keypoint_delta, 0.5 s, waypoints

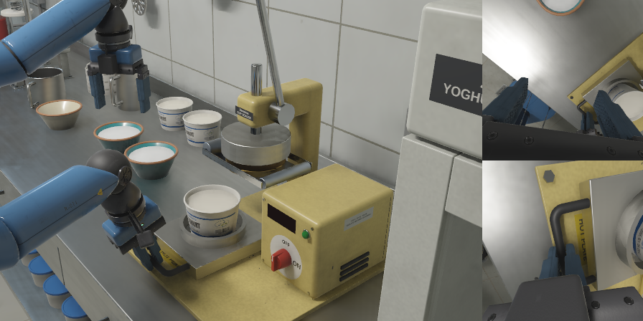R -171 627 868, 21 95 24, 74 -31 59, 12. L -250 403 1107, 3 100 1, 96 -2 -29, 94. Camera 652, 0 44 90, 100 0 0

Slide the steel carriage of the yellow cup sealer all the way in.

R552502541514494510497500496 L501501501500500500500500500
